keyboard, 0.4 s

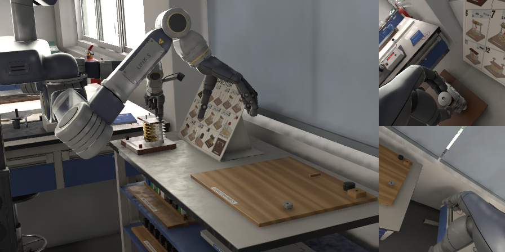R 71 292 1302, 0 100 0, 99 0 14, 96, tips 15 -12 123, 21 106 124, 4 106 125, -13 107 122, -28 104 102. L -144 516 2271, 1 100 0, 12 0 -99, 32, tips 15 -23 125, 24 -70 125, 6 -70 125, -10 -41 64, -21 -39 59. Base. Camera 651, -1 24 97, 100 5 0

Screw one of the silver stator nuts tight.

R> d1 L> d1 s1 q22 ring 0 0 1 little 0 0 1
